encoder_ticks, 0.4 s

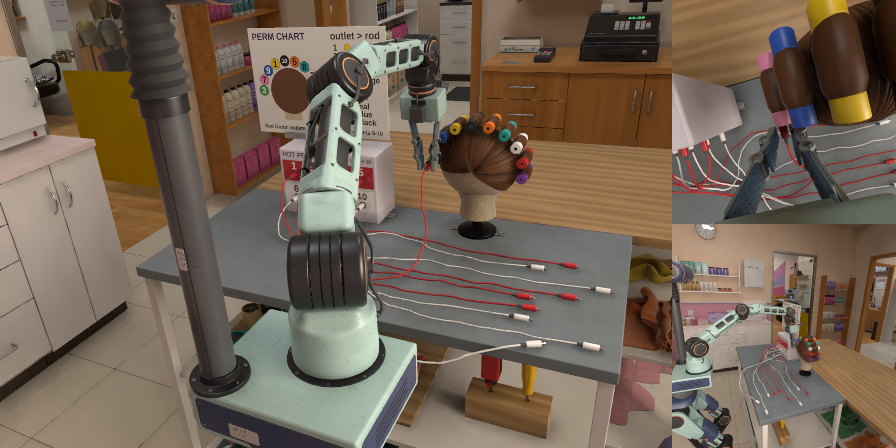R joints -26 54 -44 50 36 76 -7, 714 90 206, 16 0 -99, 0 -100 0, 22. Torso joints 317. Base. Camera -581 -360 702, 79 44 -43, 45 -89 -8
1755,2666,1546,2620,2456,2915,1966,22,317,0,0,2048

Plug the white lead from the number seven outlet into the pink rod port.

1701,2593,1477,2717,2442,2926,2047,22,317,0,0,2048
